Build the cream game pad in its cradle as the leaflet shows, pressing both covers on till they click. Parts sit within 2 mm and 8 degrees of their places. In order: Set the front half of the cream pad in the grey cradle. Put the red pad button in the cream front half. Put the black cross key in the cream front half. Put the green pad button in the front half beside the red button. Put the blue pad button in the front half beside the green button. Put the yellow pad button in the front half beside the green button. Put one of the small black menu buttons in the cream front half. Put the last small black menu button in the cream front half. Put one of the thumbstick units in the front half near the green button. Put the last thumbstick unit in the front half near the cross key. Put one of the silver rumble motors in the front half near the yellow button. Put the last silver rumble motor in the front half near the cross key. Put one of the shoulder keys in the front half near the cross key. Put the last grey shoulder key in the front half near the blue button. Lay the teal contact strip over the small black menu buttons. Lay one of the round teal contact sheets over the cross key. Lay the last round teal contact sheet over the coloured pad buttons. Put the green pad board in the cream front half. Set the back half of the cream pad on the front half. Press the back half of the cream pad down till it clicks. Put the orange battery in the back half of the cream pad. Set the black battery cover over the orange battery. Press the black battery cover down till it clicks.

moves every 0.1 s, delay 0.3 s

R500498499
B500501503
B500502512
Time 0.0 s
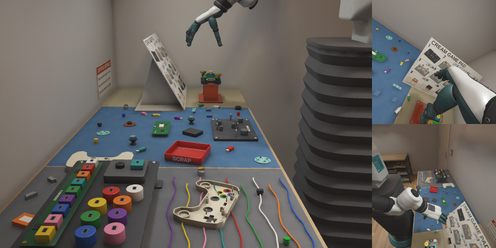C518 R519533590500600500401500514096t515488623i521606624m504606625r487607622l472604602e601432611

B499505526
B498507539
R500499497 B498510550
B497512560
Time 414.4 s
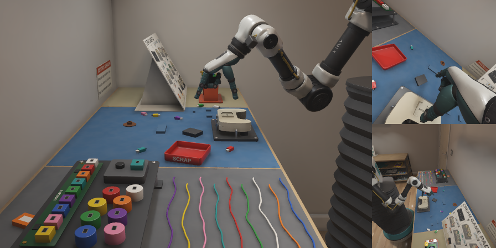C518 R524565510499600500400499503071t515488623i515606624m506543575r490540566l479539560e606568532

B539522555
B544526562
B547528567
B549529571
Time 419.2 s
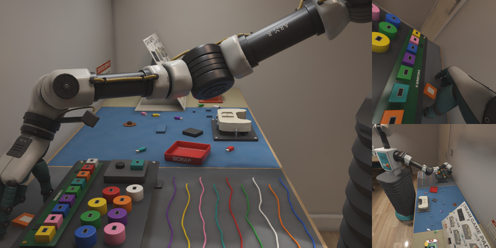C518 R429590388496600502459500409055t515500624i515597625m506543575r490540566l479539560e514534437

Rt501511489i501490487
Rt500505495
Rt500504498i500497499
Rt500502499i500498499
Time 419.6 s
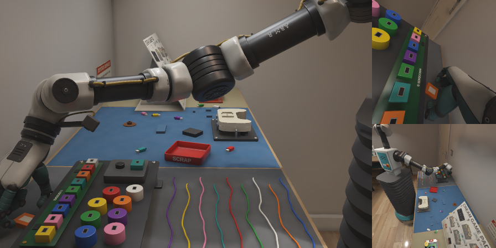C518 R429591388495600502459500409031t516515610i516579611m506543575r490540566l479539560e514535436

Rt501509498i502491497m500500498r500500498l500500498
Rt500503500i501496499m500500499r500500499l500500499
R503497501t501509498i502490497m500500497r500500498l500500498
R503496502t500496501i499504502m500500501r500500501l501500501
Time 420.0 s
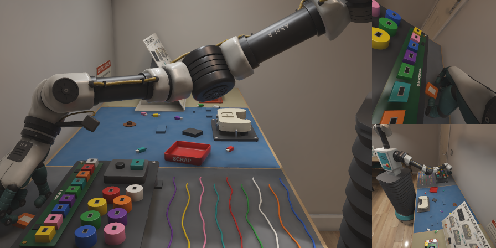C518 R429591388495600502459500409024t516520606i516574607m506543575r490540566l479539560e514535436

hold
R502497500
hold
hold
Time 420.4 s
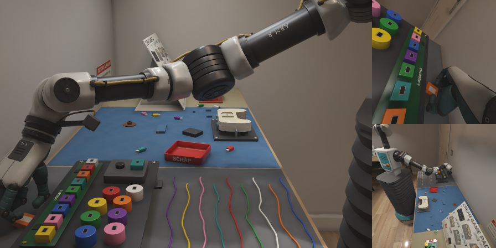C518 R429591388495600502459500409016t517525606i517569607m506543573r490540565l479539559e515534437

R500502499500499500500
R499505497
R499507497500499500500
R500506498
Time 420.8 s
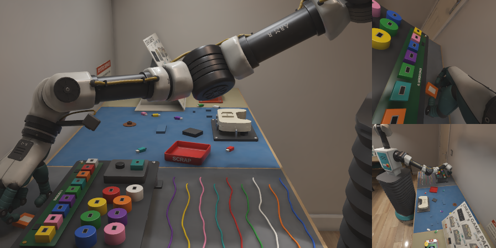C518 R429591388495600502459500409022t517521606i517573608m506543574r490540566l479539559e515534437

R502505500
R502503501
R502501501
R502500500
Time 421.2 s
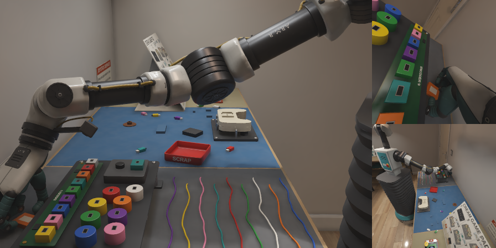C518 R428594387496600502460500408023t517521606i517573608m506543574r490540566l479539559e514535432

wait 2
Rt500505500i500495500
hold
Ri501495500
Ri501495500
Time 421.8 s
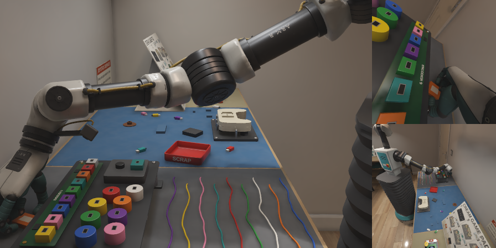C518 R428596387495600502460500408022t517521606i517573608m506543574r490540566l479539559e514536431

Rt500498500i500499500
Rt500501499i500497499m500500498r500500498l500500498
Ri500498499m500500497r500500497
Rt501504499i501497499m500500497l500500497
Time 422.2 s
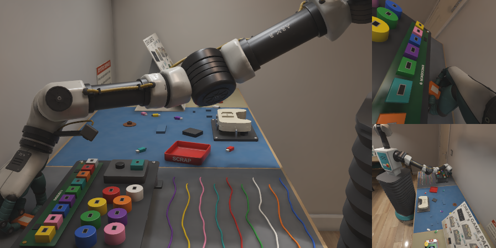C518 R428596387495600502460500408016t517525607i517568608m506543574r490540566l479539559e514536431

R502496501i501496499m500500497r500500497
R502494501m500500497r500500497l501501498
R502488500t500503499i500496499m500500497l501501498
R502479500m500500497r500501497l500501498
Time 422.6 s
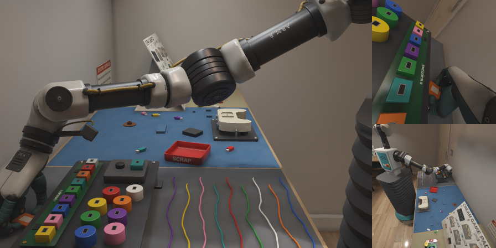C518 R428596387495600502460500408016t517525606i517567607m506543572r490540563l479539557e514536431

R502470501
R502463501m500501498l500501498
R502465501
R502472500m500501499r500501499
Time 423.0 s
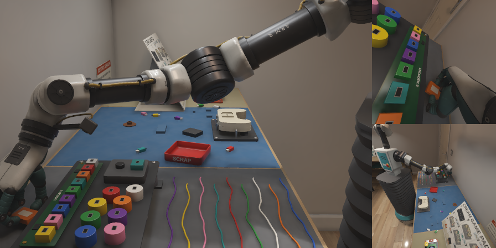C518 R428591387495600502460500408015t517525606i517567608m506543567r490541560l479540554e514535433

R502482500
R502489500
R502493501
R502496500
